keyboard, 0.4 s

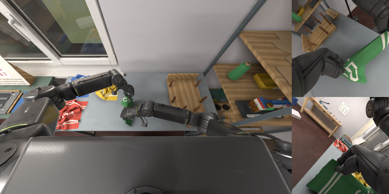R -131 614 171, -30 95 -1, -95 -30 0, 1, tips 12 28 105, 19 42 106, 6 42 105, -8 36 47, -18 35 43. L -129 615 334, -30 95 0, -95 -30 -1, 2, tips 14 -34 103, 19 -48 105, 5 -48 105, -9 -36 47, -18 -35 43. Base. Head 0 62. Camera 761, 0 88 47, 100 0 0

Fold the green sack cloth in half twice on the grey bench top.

R> a53 r12 s1 j12 x1 L> a53 r12 s2 j12 x2 thumb 1 -1 0 index 0 1 0
